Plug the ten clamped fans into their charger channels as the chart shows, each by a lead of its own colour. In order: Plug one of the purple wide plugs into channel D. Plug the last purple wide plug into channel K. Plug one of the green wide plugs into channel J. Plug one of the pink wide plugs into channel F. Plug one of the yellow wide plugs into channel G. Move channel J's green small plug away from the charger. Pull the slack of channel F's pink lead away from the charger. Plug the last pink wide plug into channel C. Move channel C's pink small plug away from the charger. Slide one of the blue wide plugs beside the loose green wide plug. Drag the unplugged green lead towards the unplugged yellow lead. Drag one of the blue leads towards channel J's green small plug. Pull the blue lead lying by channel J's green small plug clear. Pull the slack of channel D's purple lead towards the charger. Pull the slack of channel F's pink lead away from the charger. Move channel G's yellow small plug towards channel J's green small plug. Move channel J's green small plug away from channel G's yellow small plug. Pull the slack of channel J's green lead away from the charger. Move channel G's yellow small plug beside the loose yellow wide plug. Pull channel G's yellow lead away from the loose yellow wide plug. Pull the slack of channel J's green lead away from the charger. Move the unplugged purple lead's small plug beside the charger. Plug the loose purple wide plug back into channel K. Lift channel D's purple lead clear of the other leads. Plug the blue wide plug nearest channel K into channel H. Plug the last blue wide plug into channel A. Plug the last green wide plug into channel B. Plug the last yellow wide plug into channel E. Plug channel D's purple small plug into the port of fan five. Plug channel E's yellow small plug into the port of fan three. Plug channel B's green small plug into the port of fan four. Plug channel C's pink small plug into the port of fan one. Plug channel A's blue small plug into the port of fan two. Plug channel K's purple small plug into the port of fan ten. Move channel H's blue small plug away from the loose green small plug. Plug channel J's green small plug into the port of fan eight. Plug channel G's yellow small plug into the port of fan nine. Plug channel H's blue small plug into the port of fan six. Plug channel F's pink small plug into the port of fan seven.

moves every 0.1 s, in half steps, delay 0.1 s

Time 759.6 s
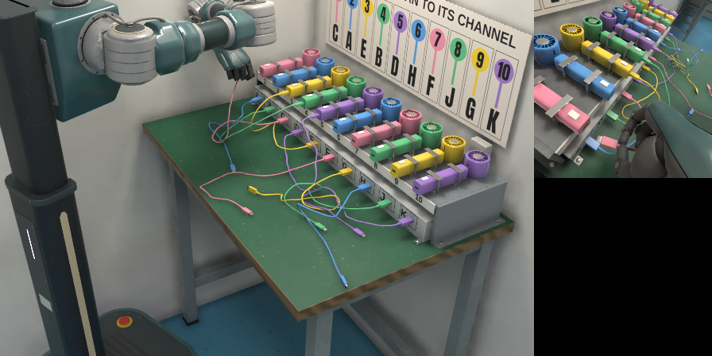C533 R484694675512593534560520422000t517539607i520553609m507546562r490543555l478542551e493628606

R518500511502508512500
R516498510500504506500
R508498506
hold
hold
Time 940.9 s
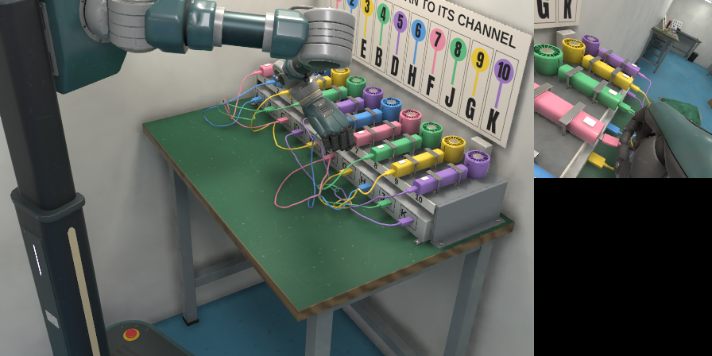C533 R545695578525596510555494417000t517540606i519553608m507544566r490542559l479541553e527606527

R499496502500506500500t503517489i503484489r500500499
R499496504502508499500m500500499l500500499
R497498505502510499500t504518488i504483488
R499498504499512498500r500501499
R500498506499512498500t504519487i504482487m500500499
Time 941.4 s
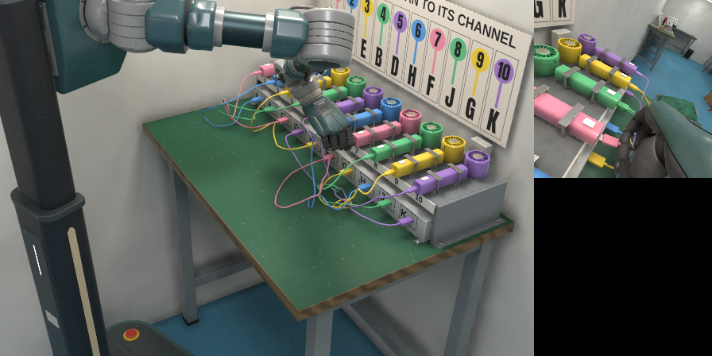C533 R545695578526596509551494414000t517540606i519553608m507544565r490542558l478541552e527606528

R500498506500510500500
R500496506500508500500t504520486i504482486r500500499l500500499
R502496506500508500500i504481486m500501499
hold
Ri504481485l500501500
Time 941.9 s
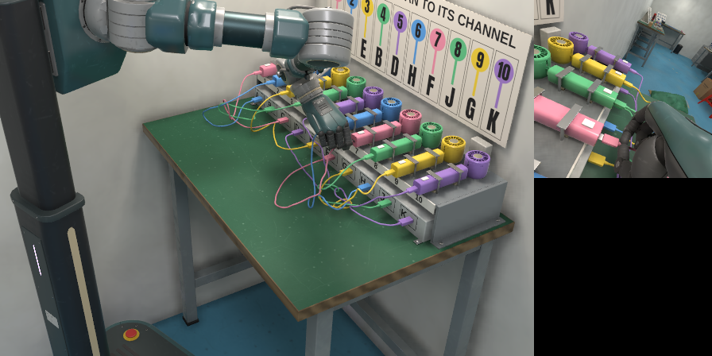C533 R545695579526596506544494410000t517540606i519553608m507545564r490543557l478541551e527607531

hold
hold
R501498502504500501500
R501496502509500502500
R501496502511500503500
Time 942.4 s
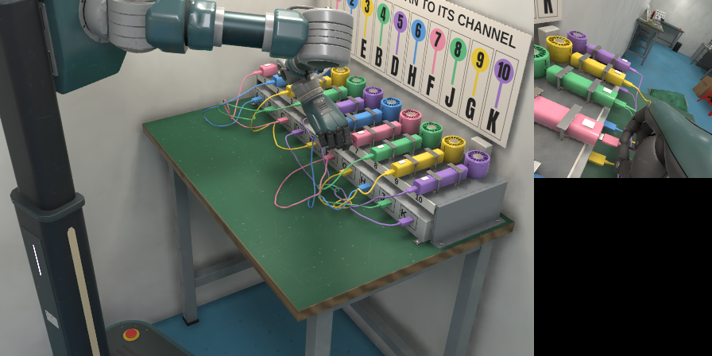C533 R545695579526596508543495410000t517540606i519553608m507545563r490543556l478542551e527607531

R501496502512500505500
R502496501512500505500
R502496501510500505500
R503496503507500504500
hold
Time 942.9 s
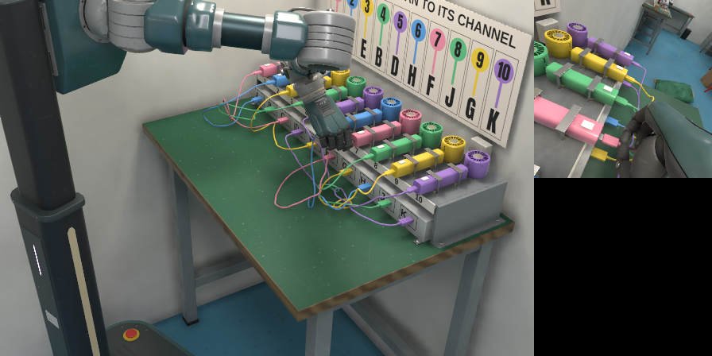C533 R545695579521596516543505410000t517540606i519553608m507545563r490543556l478542551e527607526

hold
hold
R503496503502502499500
R504494505501504498500
hold
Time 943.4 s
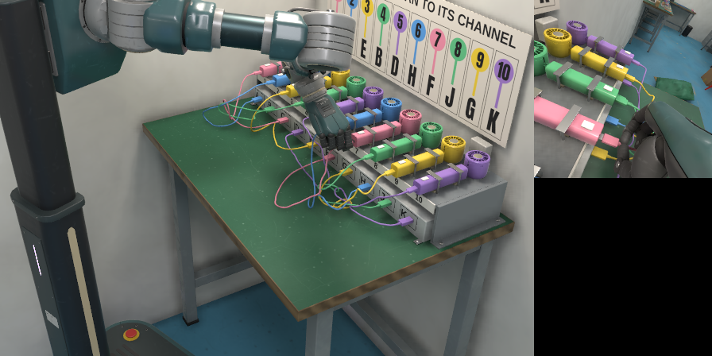C533 R545695579521596517543507410000t517540606i519553608m507545563r490543556l478542551e527606525

R504494505501502498500
R506496505503502497500
Re501490504
R506496505501500498500
hold
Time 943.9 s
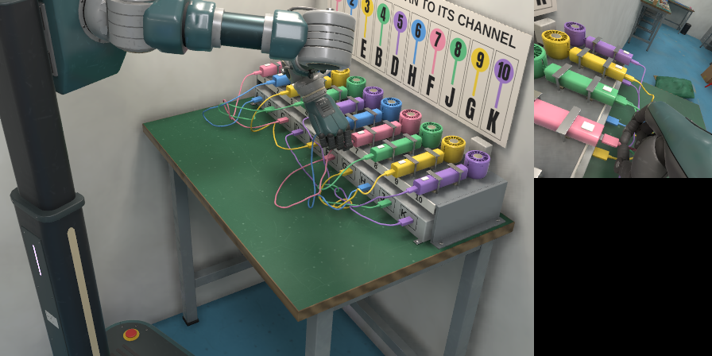C533 R545694580522596518541507409000t517540606i519553608m507545563r490543556l478542551e527606525

hold
R508496506
hold
R511496507
R511494507
R511494509
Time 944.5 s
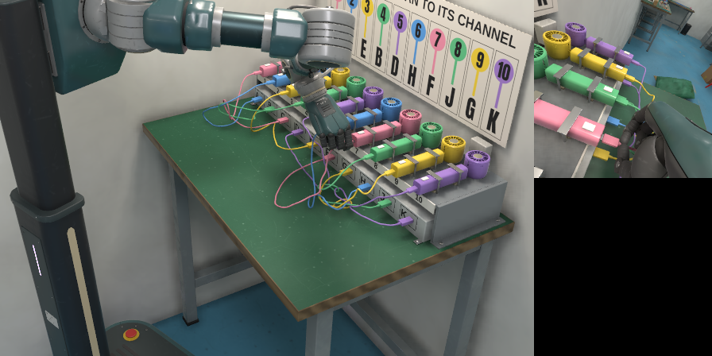C533 R545695580523596518542507409000t517540606i519553608m507545563r490543556l478542551e527605526

R508496506
R509496508
hold
hold
R506494505t504518488i504483487l500499500
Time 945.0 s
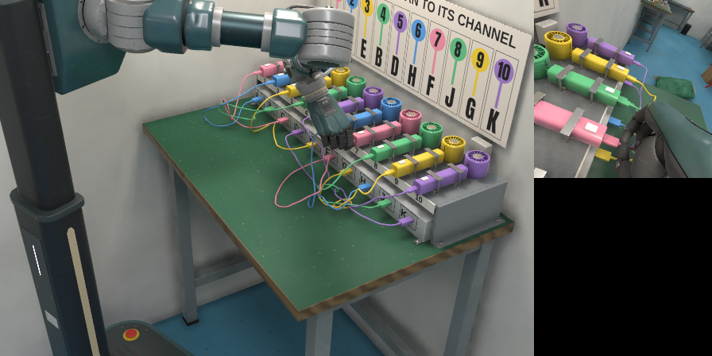C533 R546695580523596518542507409000t517540606i519553608m507545563r490543556l478542551e527605526

R501494502t502508495i501494494m500499504r500500503l500499501
Rt501494500i499508498m499499508r500499504l501499504
R499494502t501489501i499512500m499499509r500498508l501498507
R498488501t501486502i498513501l501499504
R493478498t502488502i499508501m500499503
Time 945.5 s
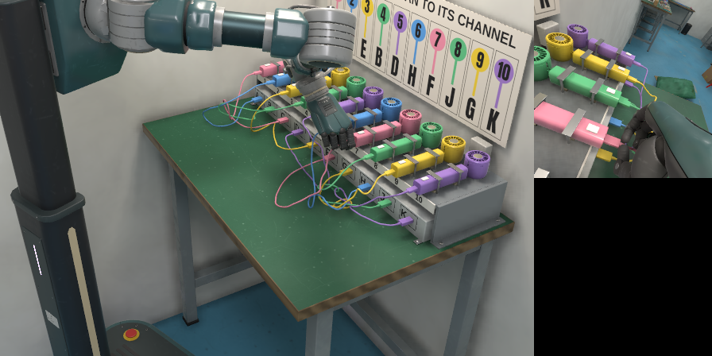C533 R546694581523596518542507409000t516536606i518559607m506544570r490541561l478540555e527605526

R483468491t500497500i499502500m500500502r500500502l500500502
R477462486t500501499i500499500
R480474489
hold
Rt500501500
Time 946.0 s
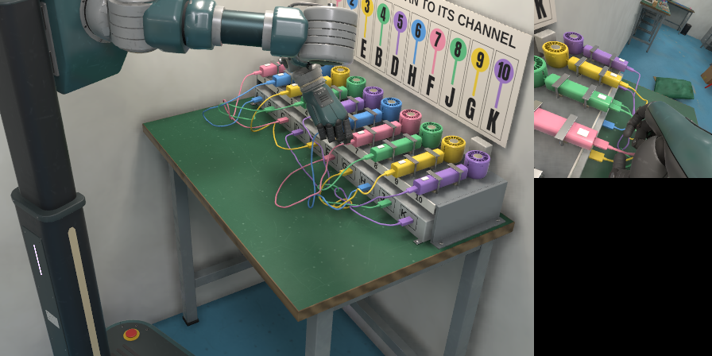C533 R543687579523596518542507409012t518528607i517566608m506544574r490541566l478540559e527603522

hold
R494494494
R474478464496498501500
R452460431493496504500
R439450410491494505500
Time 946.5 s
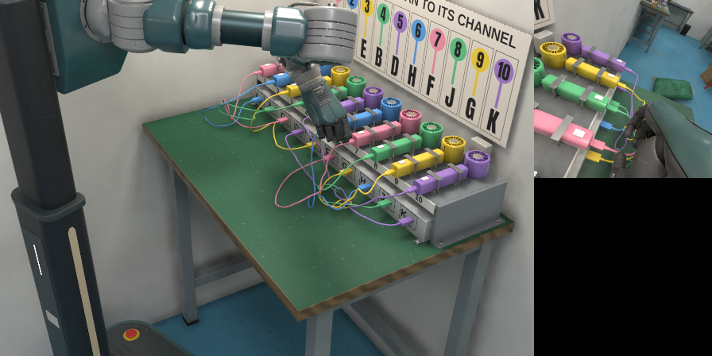C533 R542686576523596517542506410012t518528607i517566608m506544574r490541566l478540559e526602519

R441450407491494505500
R449466415490494503500
R458484425
R463494428494496500500
R463494428
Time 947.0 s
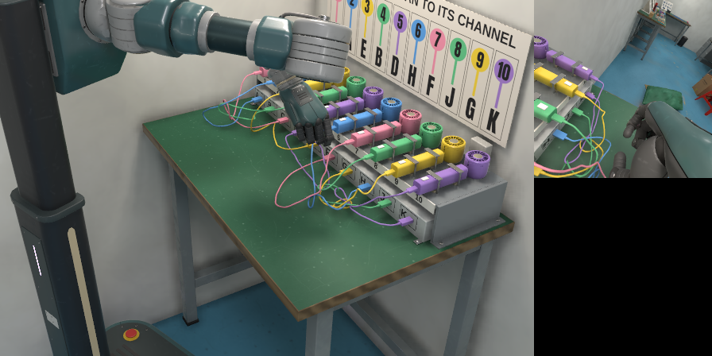C533 R528676554519597512546502411012t518528607i517566608m506544574r490541566l478540559e520600497

R463492426496496501500
R465494431496496501500
R476496455496498499500
hold
R498500501
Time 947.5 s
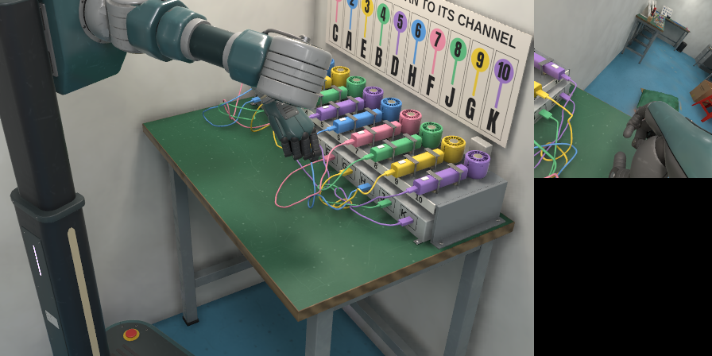C533 R521675537518598509549499413012t518528607i517566608m506544574r490541566l478540559e510601480

hold
hold
hold
hold
hold
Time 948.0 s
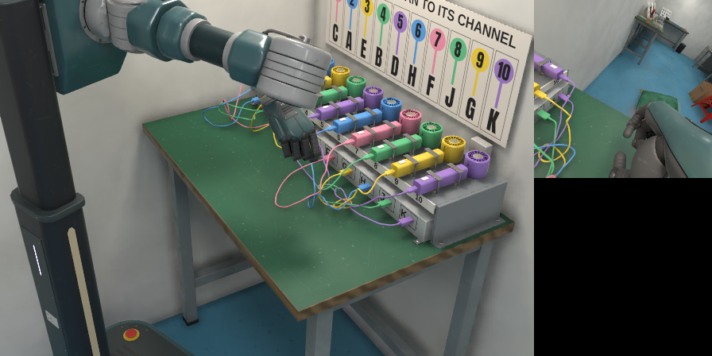C533 R521675537519598509549498413012t518528607i517566608m506544574r490541566l478540559e510601480

hold
hold
hold
hold
hold
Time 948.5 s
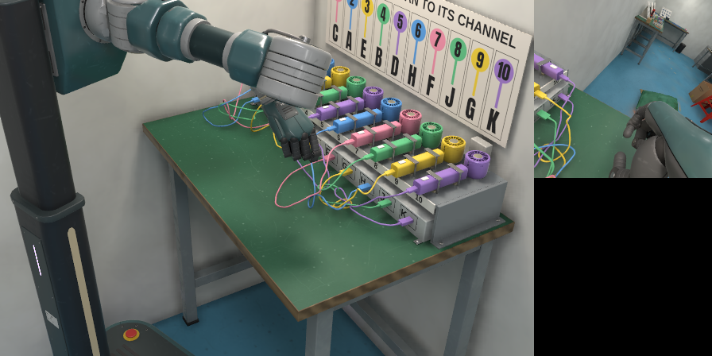C533 R521675537519598509549498413012t518528607i517566608m506544574r490541566l478540559e510601480

done
